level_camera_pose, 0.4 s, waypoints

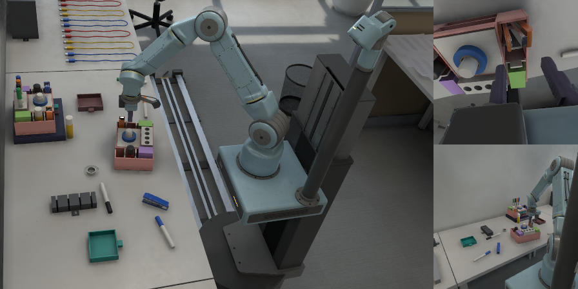R -127 1195 1385, 0 100 0, -17 0 99, 46. Base. Camera 1313, 11 67 73, 99 -16 0
R468799596500600500483500599046 B500500500

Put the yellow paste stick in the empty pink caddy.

R433790590500600500459500591046
